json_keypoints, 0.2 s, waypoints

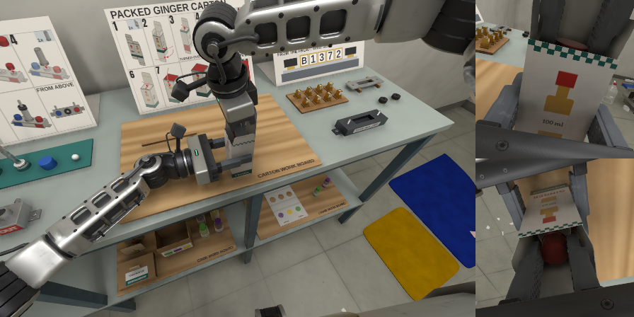R 438 -66 132, 3 -15 -99, 99 17 1, 25. L 440 -74 82, 17 -99 0, -99 -17 0, 55. Base. Head -9 51. Camera 114 -12 453, 62 -10 -78, -16 -99 0
{"right": {"points": [434.0, -48.1, 250.6, 415.2, -69.8, 131.9, 460.1, -62.3, 132.2]}, "left": {"points": [420.6, 44.7, 82.3, 403.4, -79.9, 82.4, 477.4, -67.5, 82.2]}, "base": [0.0, 0.0, 0.000], "head": [-0.157, 0.889]}

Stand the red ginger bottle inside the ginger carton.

{"right": {"points": [435.9, -47.3, 249.4, 428.9, -67.9, 131.0, 448.7, -64.6, 130.9]}, "left": {"points": [421.1, 44.1, 82.6, 409.2, -79.7, 81.3, 473.4, -68.8, 81.1]}, "head": [-0.155, 0.887]}
